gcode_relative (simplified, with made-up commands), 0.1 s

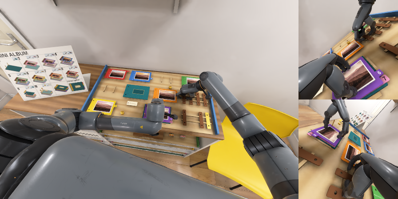R 600 -61 16, 0 0 -100, -1 100 0, 16, tips 17 24 108, 26 69 109, 6 44 75, -13 40 67. L 438 72 38, 0 0 -100, -98 -20 0, 58, tips 16 -10 124, 27 -83 124, 6 -86 125, -15 -79 121. Base. Head 19 56. Camera 118 23 644, 53 18 -83, 32 -95 0

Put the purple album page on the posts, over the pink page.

T1 G91 G1 X0.0 Y0.0 Z0.0 A0.0 B0.0 C0.0 S8.7
T2 G91 G1 X0.0 Y0.0 Z0.0 A0.0 B0.0 C0.0 S43.3
T2 M100 (thumb) 0.0 6.0 1.0
T2 M100 (index) 0.1 -4.6 1.5
T2 M100 (middle) 0.0 -3.6 0.7
T2 M100 (ring) 0.0 -3.0 0.0
